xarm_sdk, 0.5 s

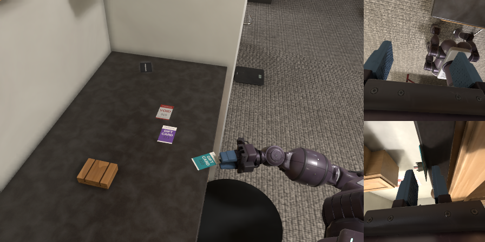R 497 -459 2, 94 34 0, 0 1 -100, 26. L 510 367 103, 0 0 -100, 0 -100 0, 94. Camera 528 200 770, 13 -72 -68, -98 -21 3
right.set_servo_cartesian([497.4, -459.4, 2.2, -89.9, 0.4, -69.9])
right.set_gripper_position(233)
left.set_servo_cartesian([510.2, 367.2, 103.4, -179.9, -0.2, 0.0])
left.set_gripper_position(850)

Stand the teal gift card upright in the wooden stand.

right.set_servo_cartesian([516.0, -453.5, 2.0, -89.9, 0.4, -69.9])
left.set_servo_cartesian([510.2, 367.2, 103.0, -179.9, -0.1, 0.0])
